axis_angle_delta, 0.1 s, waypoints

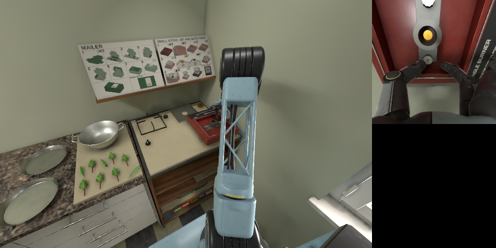R 653 -439 97, 7 0 -100, 100 -2 7, 36, tips 0 -32 176, 30 125 157, 0 27 178, -30 125 157. Camera 15 164 724, 70 -35 -63, -45 -89 0

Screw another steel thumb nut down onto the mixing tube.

position: 0.2 1.9 -0.1; rotation: -0.12 -0.76 0.64 0.7; gripper: 3.4; thumb: 0.0 0.3 0.0; index: 0.0 0.0 0.1; middle: 0.0 0.0 0.0
